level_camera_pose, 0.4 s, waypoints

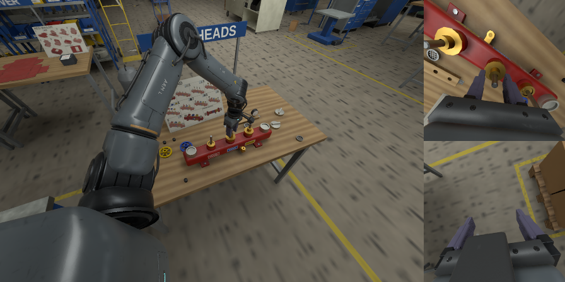R 239 746 -238, 46 88 13, 26 0 -96, 94. L 107 619 556, 0 100 1, -68 1 -74, 40. Base. Head 75 52. Camera 1594, 0 78 62, 100 0 0
R560687191546588513526500404094 L527655389500600501432501426040 B500500500 E500500

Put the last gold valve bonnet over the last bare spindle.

L519637385500600500440500420040
